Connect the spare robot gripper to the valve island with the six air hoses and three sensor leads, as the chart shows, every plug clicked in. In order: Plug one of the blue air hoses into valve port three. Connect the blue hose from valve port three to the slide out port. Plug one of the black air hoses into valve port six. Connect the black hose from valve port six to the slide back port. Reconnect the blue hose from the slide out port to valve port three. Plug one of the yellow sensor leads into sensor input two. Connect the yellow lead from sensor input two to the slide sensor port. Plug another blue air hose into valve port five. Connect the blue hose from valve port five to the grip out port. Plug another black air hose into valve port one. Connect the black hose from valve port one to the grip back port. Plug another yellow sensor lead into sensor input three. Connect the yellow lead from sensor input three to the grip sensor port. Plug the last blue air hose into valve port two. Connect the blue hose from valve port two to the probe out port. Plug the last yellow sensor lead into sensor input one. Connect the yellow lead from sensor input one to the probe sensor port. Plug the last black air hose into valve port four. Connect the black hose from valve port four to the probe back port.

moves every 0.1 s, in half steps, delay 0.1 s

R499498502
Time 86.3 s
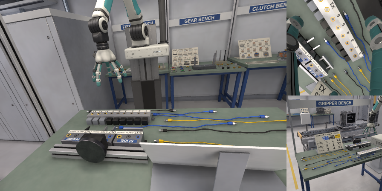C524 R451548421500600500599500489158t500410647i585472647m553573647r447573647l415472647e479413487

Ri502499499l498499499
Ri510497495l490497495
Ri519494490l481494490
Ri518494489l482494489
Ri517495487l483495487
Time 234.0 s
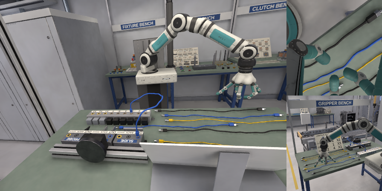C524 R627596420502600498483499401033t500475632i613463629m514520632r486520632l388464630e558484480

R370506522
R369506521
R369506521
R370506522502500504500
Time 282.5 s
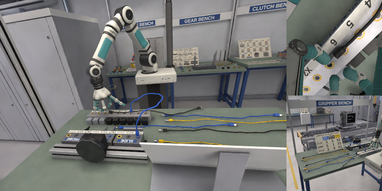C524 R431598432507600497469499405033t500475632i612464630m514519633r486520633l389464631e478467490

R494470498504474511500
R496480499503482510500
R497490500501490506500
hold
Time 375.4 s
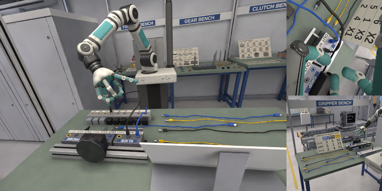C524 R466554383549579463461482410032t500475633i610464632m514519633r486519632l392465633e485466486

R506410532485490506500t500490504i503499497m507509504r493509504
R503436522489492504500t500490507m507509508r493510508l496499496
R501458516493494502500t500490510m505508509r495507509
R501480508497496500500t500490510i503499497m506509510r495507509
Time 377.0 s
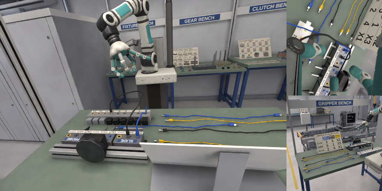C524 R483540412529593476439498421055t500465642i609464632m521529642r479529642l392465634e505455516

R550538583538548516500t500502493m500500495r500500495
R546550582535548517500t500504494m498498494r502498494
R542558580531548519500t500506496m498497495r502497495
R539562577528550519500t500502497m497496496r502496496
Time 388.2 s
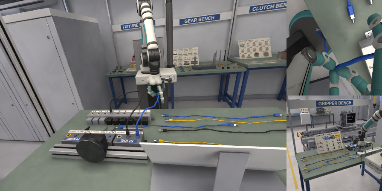C524 R515587441499600508400499501003t500491635i589471645m506507634r495507635l411471645e509456511

R532456484498516499500
R530458483498516499500
R530458483498516499500
R532456481496514499500
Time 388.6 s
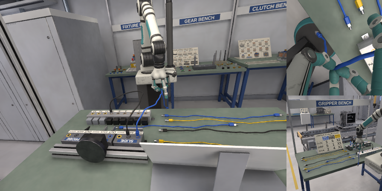C524 R522578438500600506401499513003t500491635i589471645m506507634r495507635l411471645e510455515

R530456483496514499500
R529454482496516499500
R526454479494516501500
R523458480494512501500
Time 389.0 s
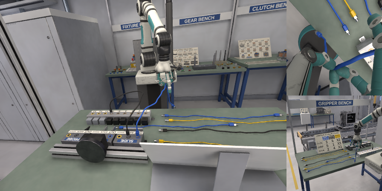C524 R529569433500600502403500524003t500491635i589471645m506507634r495507635l411471645e509455517

R519464484494510501500
R514474488497508500500
R508482493498506499500
hold
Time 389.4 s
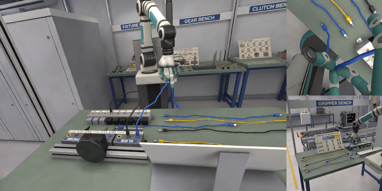C524 R533563430500600500405500530003t500491635i589471645m506507634r495507635l411471645e509455518

hold
hold
hold
hold
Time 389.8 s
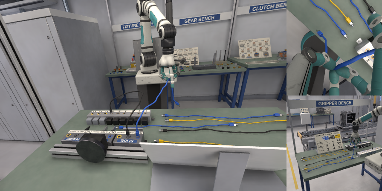C524 R533563430500600500405500530003t500491635i589471645m506507634r495507635l411471645e509455518

hold
hold
hold
hold
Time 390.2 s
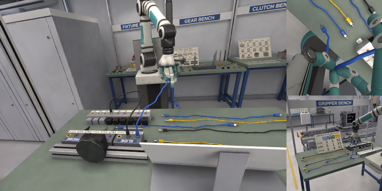C524 R533563430500600500405500530003t500491635i589471645m506507634r495507635l411471645e509455518

hold
hold
hold
hold
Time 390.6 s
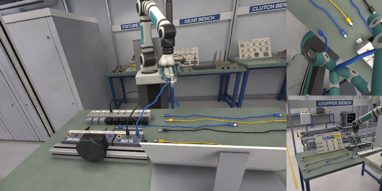C524 R533563430500600500405500530003t500491635i589471645m506507634r495507635l411471645e509455518

hold
hold
hold
hold
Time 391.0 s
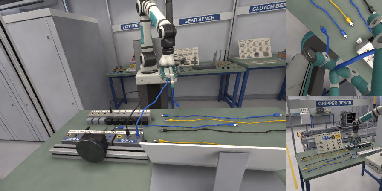C524 R533563430500600500405500530003t500491635i589471645m506507634r495507635l411471645e509455518

hold
hold
hold
hold
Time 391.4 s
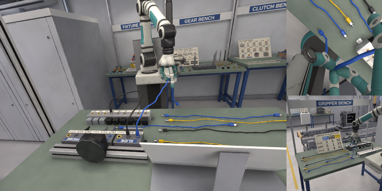C524 R533563430500600500405500530003t500491635i589471645m506507634r495507635l411471645e509455518

hold
hold
hold
hold
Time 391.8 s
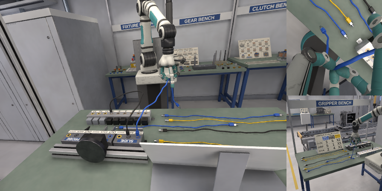C524 R533563430500600500405500530003t500491635i589471645m506507634r495507635l411471645e509455518

hold
hold
hold
hold
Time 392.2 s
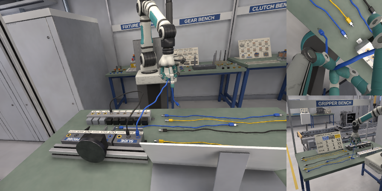C524 R533563430500600500405500530003t500491635i589471645m506507634r495507635l411471645e509455518

hold
hold
hold
hold
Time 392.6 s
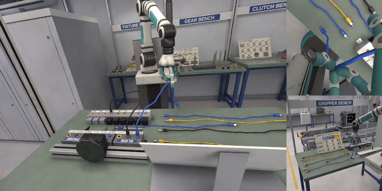C524 R533563430500600500405500530003t500491635i589471645m506507634r495507635l411471645e509455518

hold
hold
hold
hold
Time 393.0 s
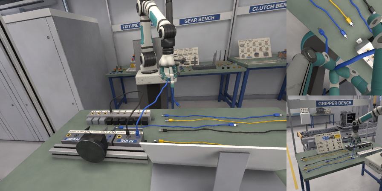C524 R533563430500600500405500530003t500491635i589471645m506507634r495507635l411471645e509455518

hold
hold
hold
hold
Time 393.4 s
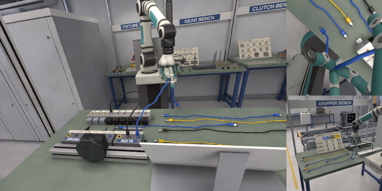C524 R533563430500600500405500530003t500491635i589471645m506507634r495507635l411471645e509455518

hold
hold
hold
hold
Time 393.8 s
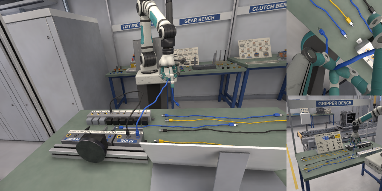C524 R533563430500600500405500530003t500491635i589471645m506507634r495507635l411471645e509455518

hold
hold
hold
hold
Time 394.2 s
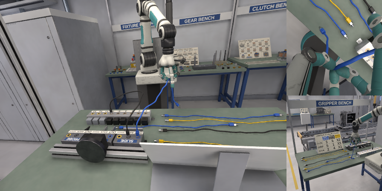C524 R533563430500600500405500530003t500491635i589471645m506507634r495507635l411471645e509455518

hold
hold
hold
R495504504
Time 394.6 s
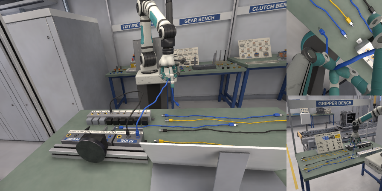C524 R533563430500600500405500530003t500491635i589471645m506507634r495507635l411471645e509455518

R491510506
R486522509
R483532512
R488536509499500502500
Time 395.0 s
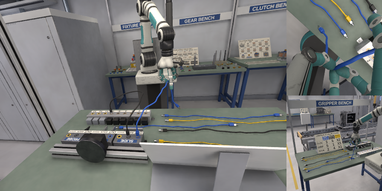C524 R530568431500600500405500530003t500491635i589471645m506507634r495507635l411471645e509455518

R499534502499502502500
R514530491
R527524481500502500500
R535520474500502500500
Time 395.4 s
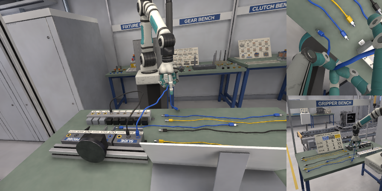C524 R533574429499600500405499532003t500491635i589471645m506507634r495507635l411471645e511456512

R539520472498504499500
R540520470
R539520469
R535522467
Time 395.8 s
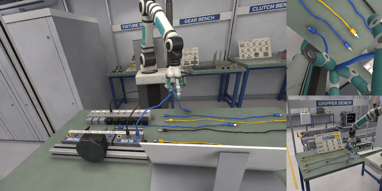C524 R542579422499600500406499533003t500491635i589471645m506507634r495507635l411471645e515458502

R534526465
R532526464
R531526466
R530528467
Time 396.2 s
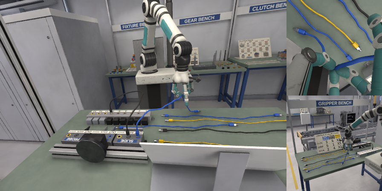C524 R549585414499600500406500533003t500491635i589471645m506507634r495507635l411471645e520462491

R530530467
R525534467
R524536468
R522538471
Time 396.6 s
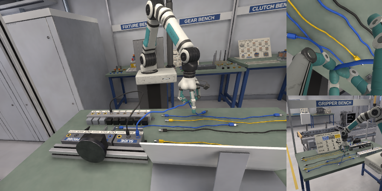C524 R555593407499600500406500533003t500491635i589471645m506507634r495507635l411471645e525467481

R519540472
R517544475
R514546478
R511544486
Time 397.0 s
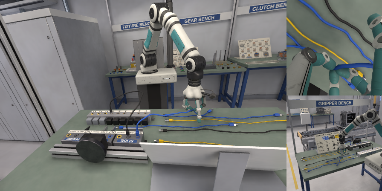C524 R560603401499600500406500533003t500491635i589471645m506507634r495507635l411471645e529474473

R508538489
R503528492
R501518496500502500500
hold
